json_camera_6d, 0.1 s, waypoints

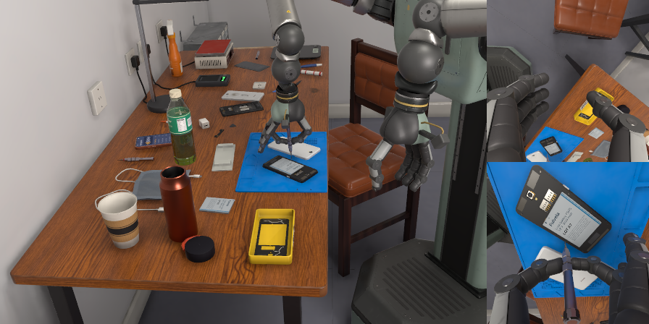R 131 -53 1495, 9 81 58, -99 2 12, 5, tips 0 -13 129, 23 81 144, 0 10 131, -23 81 144. L 289 35 1012, -8 90 42, -91 10 -40, 52, tips 0 36 145, 23 -34 146, 0 -34 146, -23 -34 146. Base. Camera 770, -8 -87 -49
{"right": {"position": [0.131, -0.053, 1.495], "rotation": [-0.081, 0.583, -0.809, -0.993, 0.025, 0.117], "gripper": 0.005, "thumb": [0.000, -0.013, 0.129], "index": [0.023, 0.081, 0.144], "middle": [0.000, 0.010, 0.131], "ring": [-0.023, 0.081, 0.144]}, "left": {"position": [0.289, 0.035, 1.012], "rotation": [0.405, 0.419, -0.813, -0.910, 0.103, -0.401], "gripper": 0.052, "thumb": [0.000, 0.036, 0.145], "index": [0.023, -0.034, 0.146], "middle": [0.000, -0.034, 0.146], "ring": [-0.023, -0.034, 0.146]}, "base": [0.000, 0.000, 0.000]}

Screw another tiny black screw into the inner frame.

{"right": {"position": [0.131, -0.053, 1.494], "rotation": [-0.086, 0.580, -0.810, -0.992, 0.024, 0.123], "gripper": 0.000, "thumb": [0.000, 0.009, 0.112], "index": [0.023, 0.082, 0.144], "middle": [0.000, -0.024, 0.098], "ring": [-0.023, 0.082, 0.144]}, "left": {"position": [0.289, 0.034, 1.012], "rotation": [0.414, 0.418, -0.809, -0.906, 0.108, -0.408], "gripper": 0.052, "thumb": [0.000, 0.036, 0.145], "index": [0.023, -0.034, 0.146], "middle": [0.000, -0.034, 0.147], "ring": [-0.023, -0.034, 0.147]}, "base": [0.000, 0.000, 0.000]}
